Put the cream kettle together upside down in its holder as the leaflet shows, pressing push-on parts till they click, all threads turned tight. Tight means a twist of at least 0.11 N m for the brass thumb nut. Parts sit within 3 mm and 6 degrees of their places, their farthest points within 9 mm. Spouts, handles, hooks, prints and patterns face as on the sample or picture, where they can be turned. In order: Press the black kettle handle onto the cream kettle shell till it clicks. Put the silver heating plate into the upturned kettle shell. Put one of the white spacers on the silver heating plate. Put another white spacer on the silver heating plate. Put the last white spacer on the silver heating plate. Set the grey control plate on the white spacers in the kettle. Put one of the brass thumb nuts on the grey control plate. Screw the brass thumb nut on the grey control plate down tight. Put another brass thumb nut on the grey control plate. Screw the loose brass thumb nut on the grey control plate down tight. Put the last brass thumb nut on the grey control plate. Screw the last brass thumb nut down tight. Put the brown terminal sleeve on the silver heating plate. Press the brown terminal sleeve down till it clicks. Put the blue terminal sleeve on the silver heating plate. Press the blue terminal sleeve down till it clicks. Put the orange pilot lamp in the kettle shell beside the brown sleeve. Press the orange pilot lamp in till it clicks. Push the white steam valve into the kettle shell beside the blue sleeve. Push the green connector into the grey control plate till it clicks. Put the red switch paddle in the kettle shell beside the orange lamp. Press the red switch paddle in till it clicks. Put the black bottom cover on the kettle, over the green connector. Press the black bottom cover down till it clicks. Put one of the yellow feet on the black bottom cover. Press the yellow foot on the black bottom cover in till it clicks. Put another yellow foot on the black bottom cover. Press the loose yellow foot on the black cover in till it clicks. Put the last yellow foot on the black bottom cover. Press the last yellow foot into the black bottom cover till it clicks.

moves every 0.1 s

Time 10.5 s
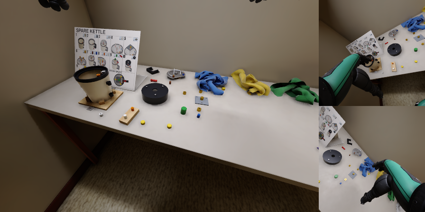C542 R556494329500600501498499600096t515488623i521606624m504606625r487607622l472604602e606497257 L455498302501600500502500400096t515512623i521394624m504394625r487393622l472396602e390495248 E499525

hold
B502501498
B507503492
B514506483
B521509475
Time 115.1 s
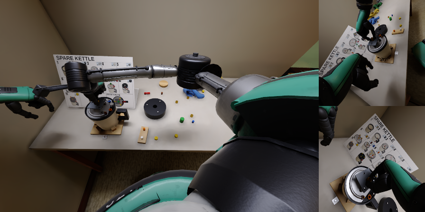C550 R432594333500600502457498590004t519532625i516558626m507545562r490543556l478542551e527551329 L386592314499600500426500433022t515479624i515427625m506457574r490460566l479461560e384552219 E468548

R500506500
R500500500t499512496i502487495
Rt499514496i503485495
hold
Rt499514496
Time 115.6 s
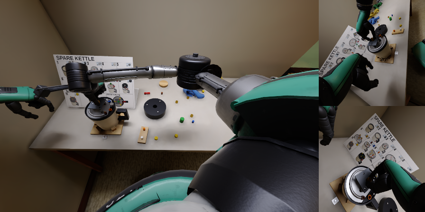C550 R432595334500600502457498590004t518532625i517557626m507545562r490543556l478542551e527551329 L386592314500600500426500433022t515479624i515427625m506457574r490460566l479461560e384552219 E468548

hold
hold
R500499499t499511497i501488496
R500498500
R500498500
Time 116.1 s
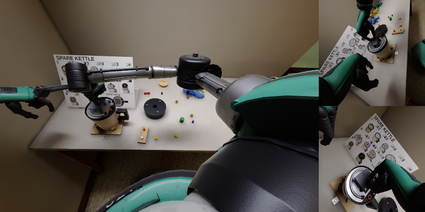C550 R432594333500600502457498590005t517532625i517558626m507545562r490543556l478542551e527551329 L386592314499600500426500433022t515479624i515427625m506457574r490460566l479461560e384552219 E468548

R500497500
hold
hold
hold
hold
R500500499501500501500
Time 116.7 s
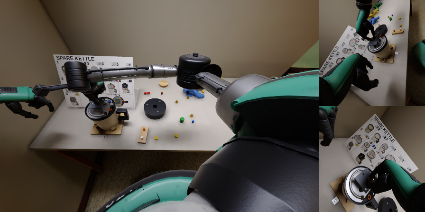C550 R432594334500600502457498590005t517532625i517558626m507545562r490543556l478542551e527551329 L386592314499600500426500433022t515479624i515427625m506457574r490460566l479461560e384552219 E468548

R500501498502501502500
R500503498
R501504499
R500505500
R500506501
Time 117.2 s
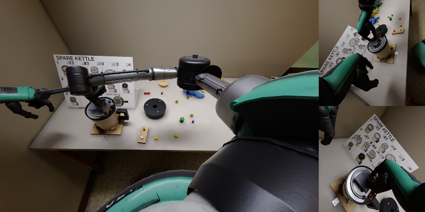C550 R432596333498600504458496591005t516532625i517558626m507545562r490543556l478542551e527552329 L386592314499600500426500433022t515479624i515427625m506457574r490460566l479461560e384552219 E468548

R500506500
R501505500
R500505500
R500505500
R500503499
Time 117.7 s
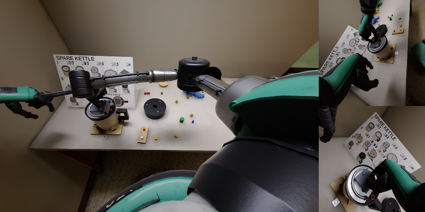C550 R432598333498600504458496591004t516532625i517558626m507545562r490543556l478542551e527554328 L386592314499600500426500433022t515479624i515427625m506457574r490460566l479461560e384552219 E468548

Rt500512496i501486495
R500500500t500516495i502482493m500500501
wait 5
Rt501509498i502490497
Rt500501500i500499500
Rt500499500i500501500
Rt500498500i500501500
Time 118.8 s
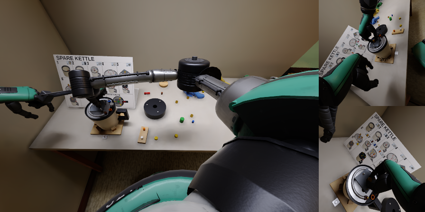C550 R432598333498600504458496591006t516531625i516559627m507545563r490543556l478542551e527553328 L386592314499600500426500433022t515479624i515427625m506457574r490460566l479461560e384552219 E468548

Rt500498500i500502500
Rt500497500
Rt500492500i499509499m500500502r500498502l500499501
Rt499485499i499513499m500499506r500499504l500499503
Rt499482499i499514499m500499504r500497505l500499505
R501500499t499483499i500508500m500497505r500499506l501499504
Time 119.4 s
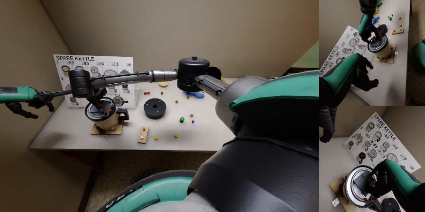C550 R432598333498600504458496591026t515518623i515574626m507544568r490540561l478541555e527553328 L386592314499600500426500433022t515479624i515427625m506457574r490460566l479461560e384552219 E468548

Rt500486500m500500506
Rt500489500r500501503l500500502
R500501499r500500502l500500502
R500501499t501495500r500500502
R500499499t501498501m500500501l500500501
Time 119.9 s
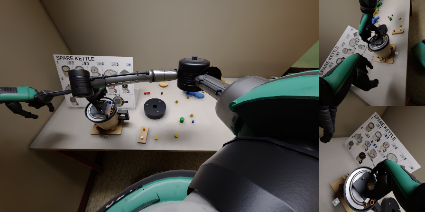C550 R432598333498600503458496591036t515509623i515575626m507544574r490540565l478540558e527553328 L386592314499600500426500433022t515479624i515427625m506457574r490460566l479461560e384552219 E468548

R500495499t501500501l500500501
R503490501t501501501
R509485503t501502501l501499501
R519488508500501500500t500502501
R532499513t500504500
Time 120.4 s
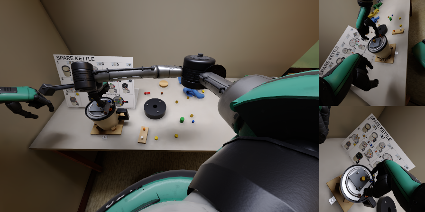C550 R437593335498600504458496591033t516512625i515575626m507544574r490540566l479539559e531552330 L386592314500600500426500433022t515479624i515427625m506457574r490460566l479461560e384552220 E468548

R542509517499502500500t499506500
R547515519e548501503
R549517519499502499500t499504500e549498500
R550518519499502499500e550498497
R549517519e549498493
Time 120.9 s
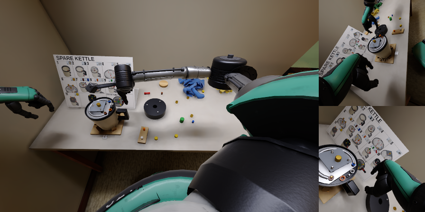C550 R461601345498600502461497592027t515518625i515575626m507544574r490540566l479539559e555552331 L386592314500600500426500433022t515479624i515427625m506457574r490460566l479461560e384552219 E468548

R549518520500502500500e548497490
R549516520500502500500e546493487
R550517519499502499500
R549517519499502499500
R549518520
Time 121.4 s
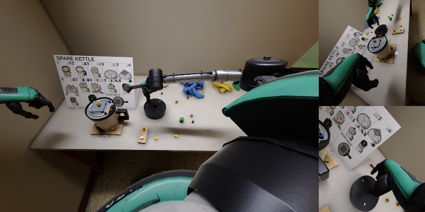C550 R486611356499600502464498593027t515518625i515575626m507544574r490540566l479539559e579549324 L386593314499600500426500433022t515479624i515427625m506457574r490460566l479461560e384552219 E468548

R549517520500502500500
R549517520499502500500
R549517519499502500500
R549517520
R548517519500502499500
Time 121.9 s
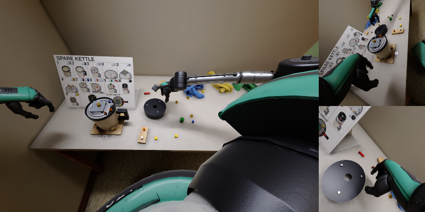C550 R511620366499600501467499594027t515518625i515575626m507544574r490540566l479539559e595543314 L386593314500600500426500433022t515479624i515427625m506457574r490460566l479461560e384552219 E468548

R545515518
R539513515500502500500
R533511513
R526509510
R520507508499501500500
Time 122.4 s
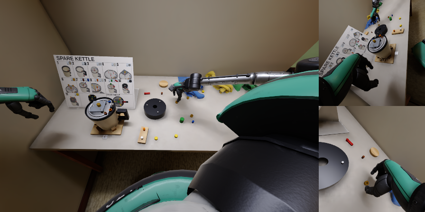C550 R529626373499600500469499595027t515518625i515575626m507544574r490540566l479539559e601539308 L386593314499600500426500433022t515479624i515427625m506457574r490460566l479461560e384552219 E468548

R513504505
R506502503
hold
hold
hold
R499509500t500505500i500494500
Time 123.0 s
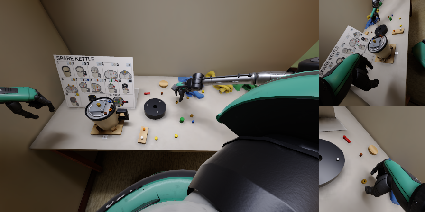C550 R531627374499600500470500595027t515518625i515575626m507544574r490540566l479539559e602539308 L386593314499600500426500433022t515479624i515427625m506457574r490460566l479461560e384552219 E468548

R499519500
R500523500501500499500t500506500i500493500
R500519500t500506500i500493500
R500514500t500506500i500493500
R500509499t500506500i500493500
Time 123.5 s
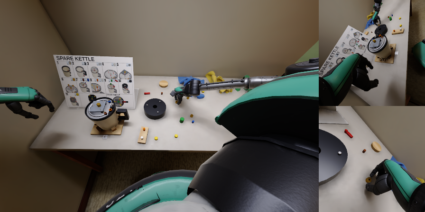C550 R531636375500600500470500595013t515527625i515565626m507544574r490540566l479539559e599543310 L386593314499600500426500433022t515479624i515427625m506457574r490460566l479461560e384552219 E468548

R500504500t500506500i500493500
Rt500506500i501493500
Rt500506499i501492499
Rt500504498i501494498
Rt501509497i501491496m500500498r500500498l500500499
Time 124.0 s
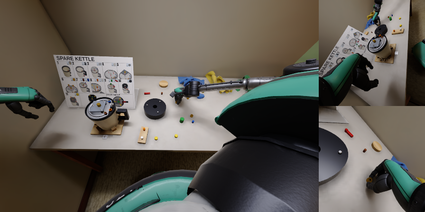C550 R531637375500600501470499595006t515531625i515559626m507544574r490540566l479539559e599543310 L386593314499600500426500433022t515479624i515427625m506457574r490460566l479461560e384552220 E468548

Rt502512496i502488495m500500497r500500497l500500497
Rm500500497l501500497
Ri502490497m500500497r500500497
Rm500500497r500500497l501501498
Rm500500497l500500498
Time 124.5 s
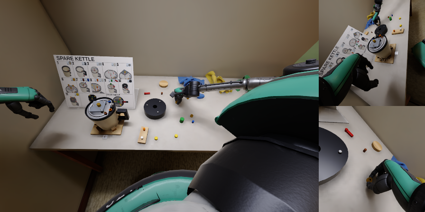C550 R531637375500600501470499595005t515532624i516559626m507544570r491540562l479539556e599543310 L386593314499600500426500433022t515479624i515427625m506457574r490460566l479461560e384552220 E468548

R500499500m500500497r500500497l500500498
R499494499i501489496m500500497l500500498
R496487498m500500497r500501497l500501498
R489479496
R482474493i502489497m500500497r499501498l500501498
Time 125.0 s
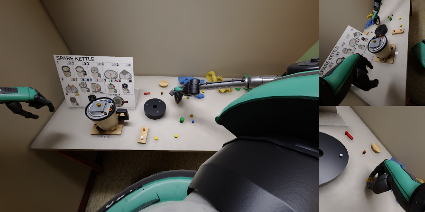C550 R529633374500600501470499595005t515532624i516559625m507544566r491541558l479540553e599542310 L386593314499600500426500433022t515479624i515427625m506457574r490460566l479461560e384552219 E468548

R473469491
R467465488
R463462486m500501499r500501499l500501499
R463461485e490497511
R463461486e487499513
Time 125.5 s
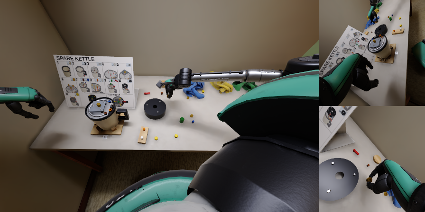C550 R513615367500600501470499595005t515532624i516559626m507545563r490542556l478542551e597541313 L386593314499600500426500433022t515479624i515427625m506457574r490460566l479461560e384552219 E468548

R463461487
R463462485
R462461486
R462461485
R462463485
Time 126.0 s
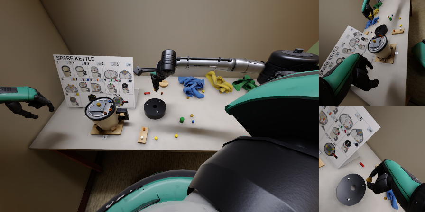C550 R494594360500600501470499595005t515532624i516559626m507545563r490542556l478542551e586542321 L386592314499600500426500433022t515479624i515427625m506457574r490460566l479461560e384552219 E468548

R459467484
R455474483e459501521
R451484482t503510497r500501500e452501520
R449492480e449503517
R448498480e447506513
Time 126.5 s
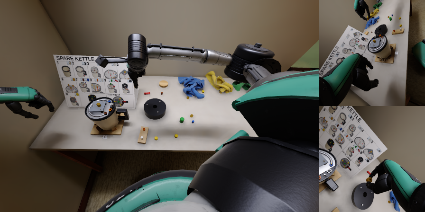C550 R471583350500600501469500595005t516532624i516559626m507545563r490543556l478542551e564543331 L386592314499600500426500433022t515479624i515427625m506457574r490460566l479461560e384552219 E468548

R448500480e446506508
R448501480e446504504
R449502479500499501500e448502500
R450507479
R452510481
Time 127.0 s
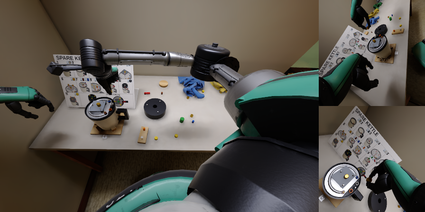C550 R444584340500600500469500595005t516532624i516559626m507545563r490543556l478542551e536545332 L386592314499600500426500433022t515479624i515427625m506457574r490460566l479461560e384552219 E468548

R458516483
R465518486
R474518489
R480514492
R486511494
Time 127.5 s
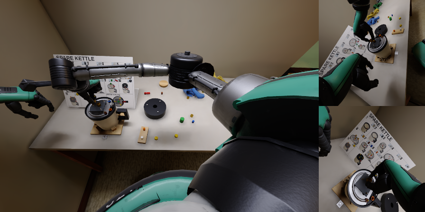C550 R427592333500600500469500595005t516532624i516559626m507545563r490543556l478542551e519550327 L386592314499600500426500433022t515479624i515427625m506457574r490460566l479461560e384552219 E468548

R490507496
R495503498
hold
hold
hold
hold
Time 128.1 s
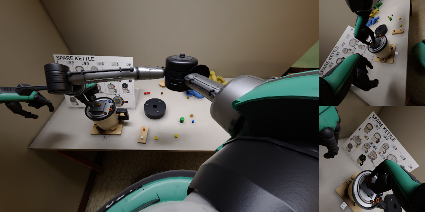C550 R424594332500600500469500595005t516532624i516559626m507545563r490543556l478542551e516550325 L386592314499600500426500433022t515479624i515427625m506457574r490460566l479461560e384552219 E468548

hold
R501501501501500499500
R502502503502500499500
R502503502t500510497e501497501
R501504501
R501505500
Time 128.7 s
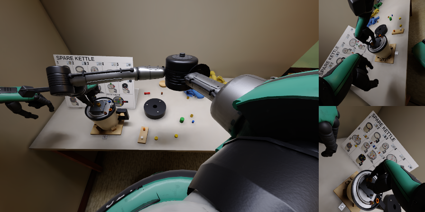C550 R425596333501600502469498595005t515532624i516559626m507545563r490543556l478542551e517550326 L386592314499600500426500433022t515479624i515427625m506457574r490460566l479461560e384552219 E468548

R500505500
R500505500
R500505500
hold
R501502500
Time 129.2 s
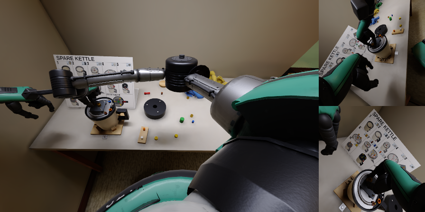C550 R424598333500600502469498595005t515532624i516559626m507545563r490543556l478542551e517551325 L386592314499600500426500433022t515479624i515427625m506457574r490460566l479461560e384552220 E468548

hold
hold
R500500500
hold
Rt502510498i501489496
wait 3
Rt501507498i501493498m500500501r500500501l500500501
Rt500497500i500503500m500500502r500499502
Rt499495500i501505500m500500503l500499502
R501500500t495496500i504503500r500499502
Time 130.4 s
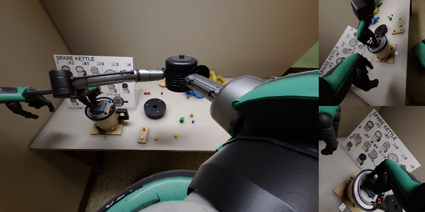C550 R425598333501600502469498595010t515528625i516562626m507545565r490542558l478541552e517551325 L386592314499600500426500433022t515479624i515427625m506457574r490460566l479461560e384552219 E468548

Rt491500500i509499500m500500502r500500502l501499502
Rt488505500i511495500m500500502r500500502
Rt491507500i508494500r500500502
Rt498508500i503493499m500500502l500500501
Rt505510499i497491498
